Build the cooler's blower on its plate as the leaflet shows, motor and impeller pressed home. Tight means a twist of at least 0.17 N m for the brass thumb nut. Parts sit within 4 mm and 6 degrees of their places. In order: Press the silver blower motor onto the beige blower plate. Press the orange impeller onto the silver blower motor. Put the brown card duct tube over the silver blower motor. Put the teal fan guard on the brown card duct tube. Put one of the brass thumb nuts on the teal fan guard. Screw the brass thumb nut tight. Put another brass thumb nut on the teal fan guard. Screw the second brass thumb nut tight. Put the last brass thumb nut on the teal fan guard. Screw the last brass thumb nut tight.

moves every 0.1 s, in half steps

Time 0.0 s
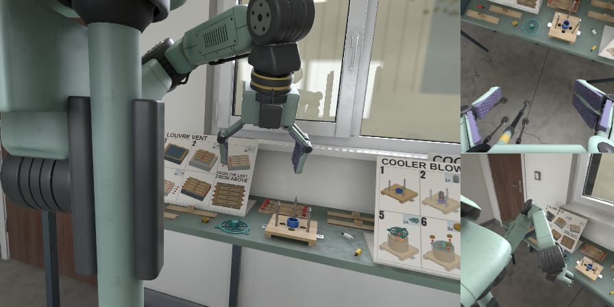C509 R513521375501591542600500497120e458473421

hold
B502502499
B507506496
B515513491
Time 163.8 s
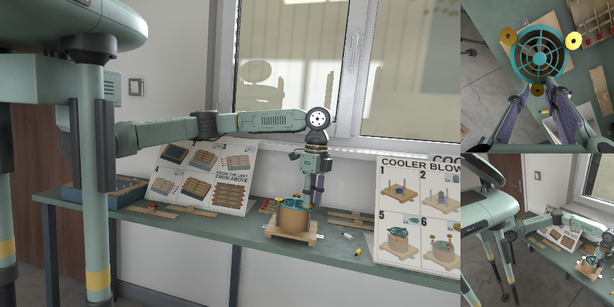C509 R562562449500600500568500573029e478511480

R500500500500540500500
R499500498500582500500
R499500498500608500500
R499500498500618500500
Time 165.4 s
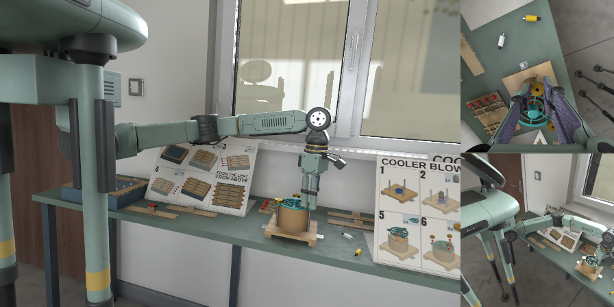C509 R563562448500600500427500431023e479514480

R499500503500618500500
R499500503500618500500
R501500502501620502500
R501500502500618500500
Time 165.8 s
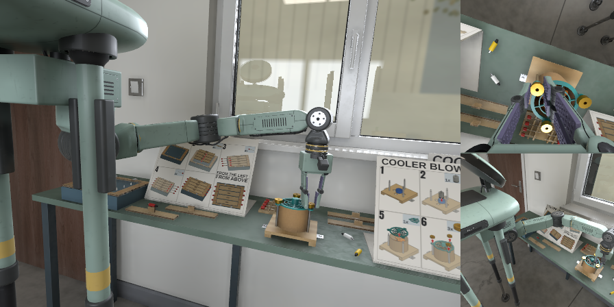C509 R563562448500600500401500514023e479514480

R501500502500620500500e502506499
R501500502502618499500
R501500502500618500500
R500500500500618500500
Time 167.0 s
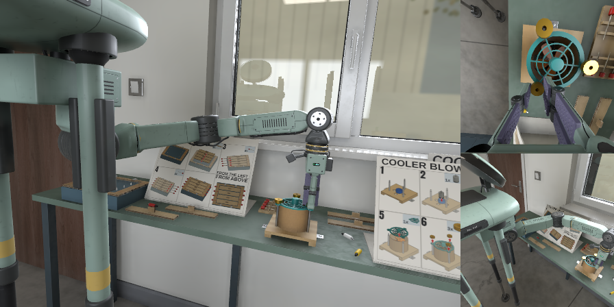C509 R563562448500600500523500597023e479515480

R500500500500444500508e502506499
R500500500500414500500
R500502500500392500500
R500500500500386500500
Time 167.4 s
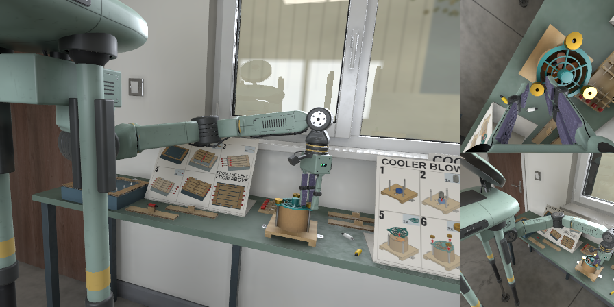C509 R563562448500600500463500593031e479515480

R501500502502384499500
R501500502502382499500
R500500500500380500500
R500500500500380500500e500506500
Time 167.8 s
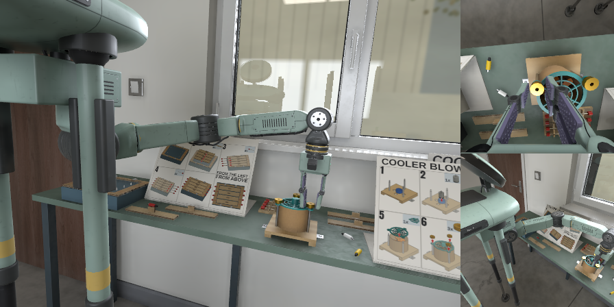C509 R563562449500600500405500531031e479514480

R500500500500380500500
R500500500499384498500
R501500502499384498500
R499500503500382500500
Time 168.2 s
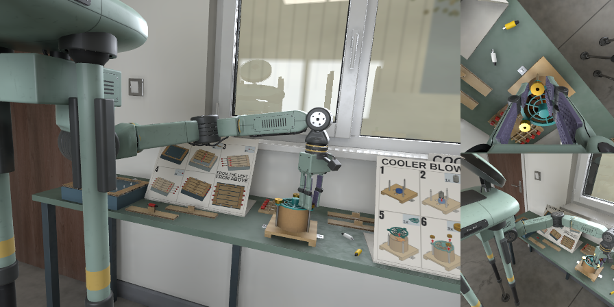C509 R563562449500600500417500445031e479515480

R498500501500382500500
R499500498500380500500
R499500498500380500500
R500500500500382500500e500502500
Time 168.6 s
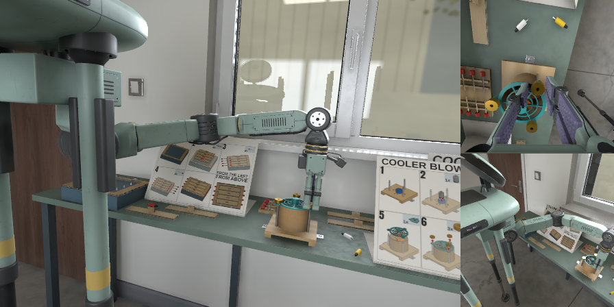C509 R563562449500600500491500400031e479513480

R498500501500382500500
R500500500500382500500
R500500500500384500500
R499500498500384500500
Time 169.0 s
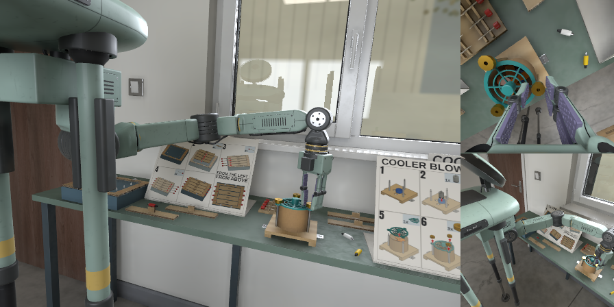C509 R562562449500600500572500430031e479513480

R499500498500380500500
R500500500500380500500
R500500500500382500500e500502500
R500500500500382500500
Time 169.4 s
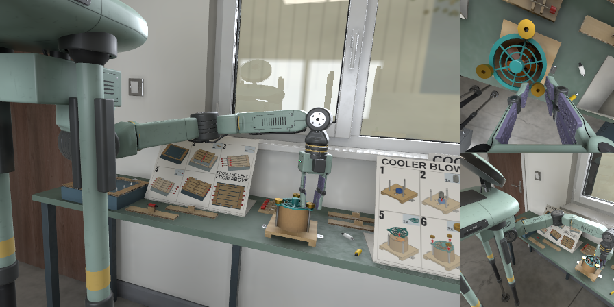C509 R562562449500600500599500513031e479512480

R499500498500386500500
R499498498500404500500
R500500500500434500484
R500500500500490500500
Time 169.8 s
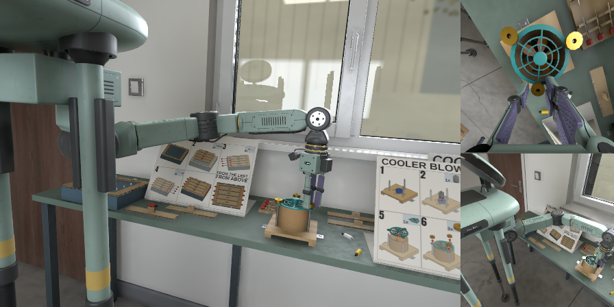C509 R562562448500600500568500573030e478511480

R500500500500542500500
R500500500500582500500
R500500500500608500500
R500500500500618500500
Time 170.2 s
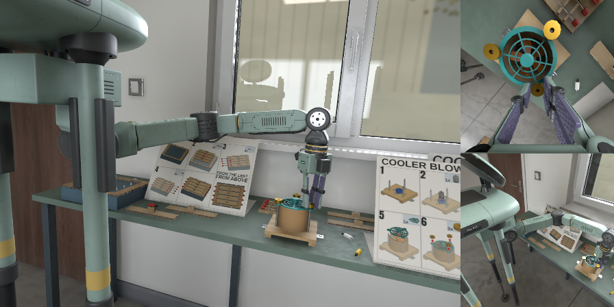C509 R562562449500600500596500528022e478512480

R500500500500618500500
R499500498500618500490e504508499
R497500499500620500500
R497500499500620500500
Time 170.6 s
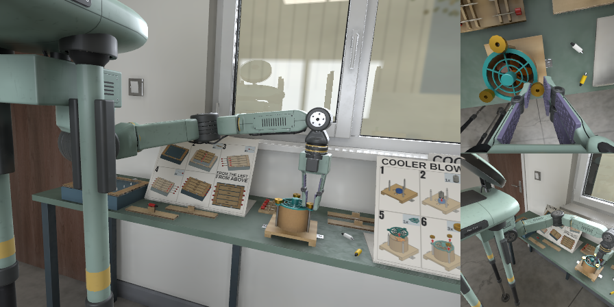C509 R563562449501600500583500444022e479513480

R497500499501620502500
R498500501501618502500
R498500501501620502500
R498500501501618502500
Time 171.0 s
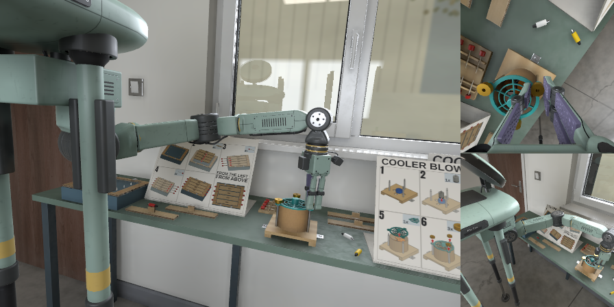C509 R563562449501600500507500400022e479513480

R498500501501618502500
R496500501501618502500e504508499
R496500501501618502500
R496500501501618502500
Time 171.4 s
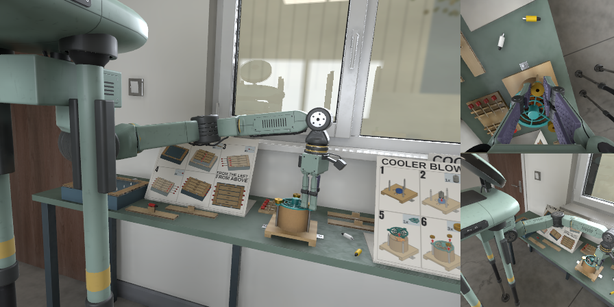C509 R563562448501600500427500432022e479515480

R499500503501618502500
R499500503501616502500
R499500503501620502500
R499500503500618500500
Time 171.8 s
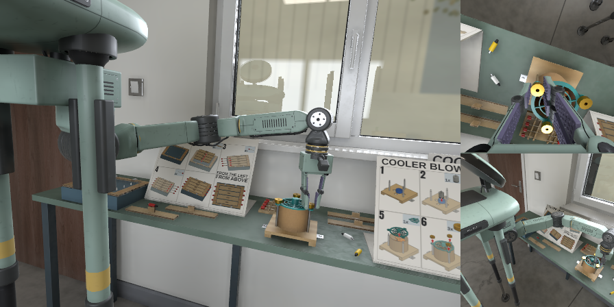C509 R563562448500600500401500514022e479515480

R499500503500618500500
R499500503502618499500
R499500503502620499500
R499500503500620500500
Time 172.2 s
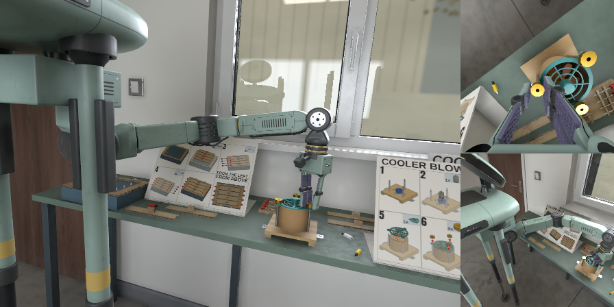C509 R563562448500600500450500586022e479515480

R501500502500612500500e504508499
R501500502500596500500
R501500502500568500500
R501500502500538500500
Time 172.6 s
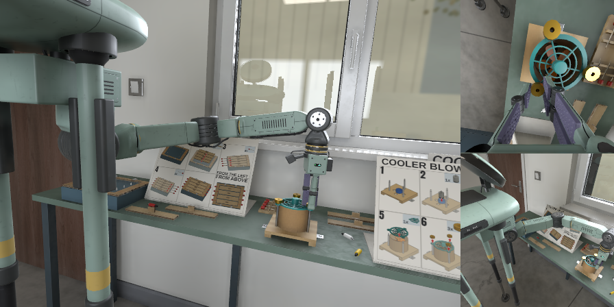C509 R562562448500600500517500599022e479516480

hold
hold
R500500500500474500510
R500500500500444500509
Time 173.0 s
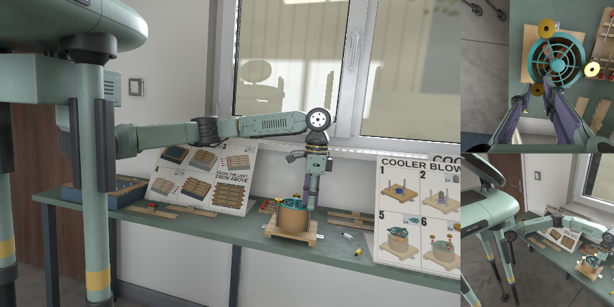C509 R562562448500600500516500599022e479516480

R500500500502414499500
R502500499502392499500
R502500499500384500500
R501500502500384500500
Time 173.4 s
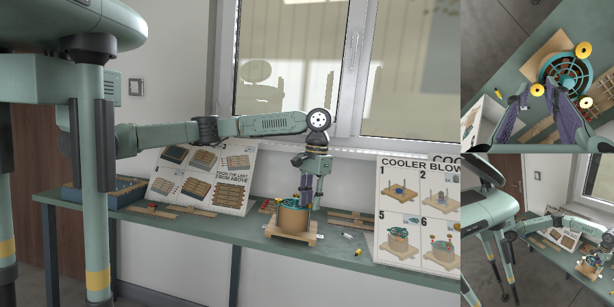C509 R563562448500600500445500583031e479515480

R501500502500382500500e500504500
R500500500499382498500
R500500500500380500500
R501500502500382500500
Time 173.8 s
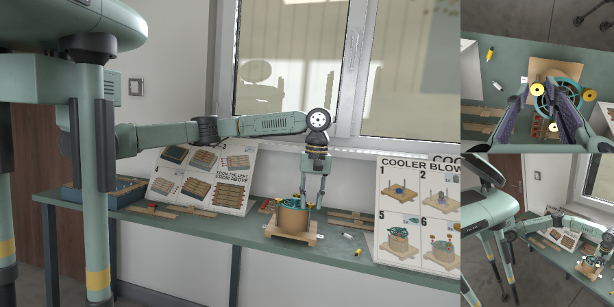C509 R563562449500600500400500509031e479515480

R500500500500380500500
R498500501500382500500
R498500501500380500500e500500500
R500500500500380500500
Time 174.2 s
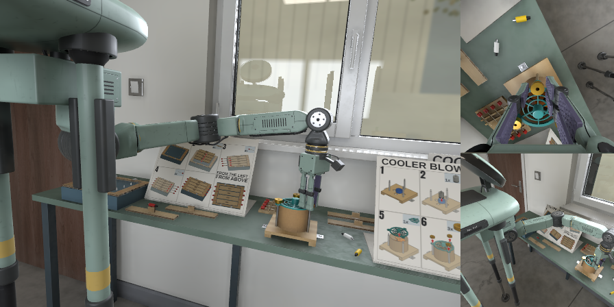C509 R563562449500600500431500428031e479514480

R500500500500382500500
R500498500500382500500
R498500501500380500500e499502503
R498500501500382500500
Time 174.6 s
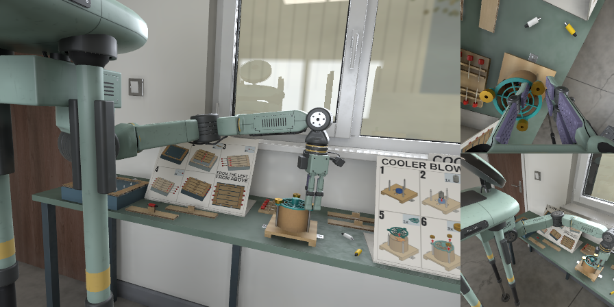C509 R562562449500600500513500401031e479514480

R500502500502384499500
R499500498502382499500
R499500498500382500500
R500500500500382500500
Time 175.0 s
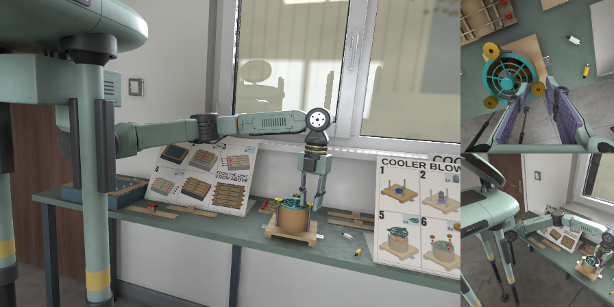C509 R562562449500600500586500449031e479513480

R500500500500384500500e500502500
R499498498500384500500
R499500498500380500500
R502500499500384500500
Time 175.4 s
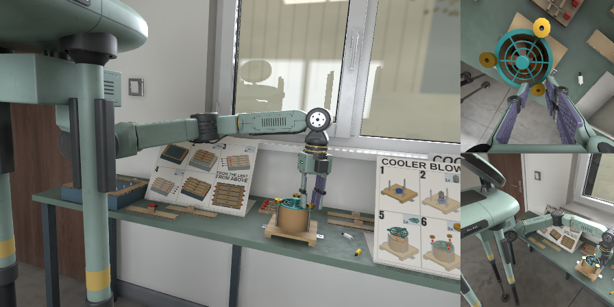C509 R562562449500600500594500534031e479512480

R502500499500406500500
R500500500500434500484
R500500500500490500500
R500500500500540500500
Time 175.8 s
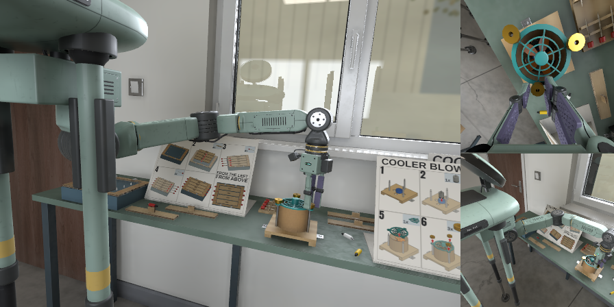C509 R562562448500600500570500571023e479511480

R500500500500582500500
R498500501500608500500
R498500501500618500500e499512503
R498500501500618500490
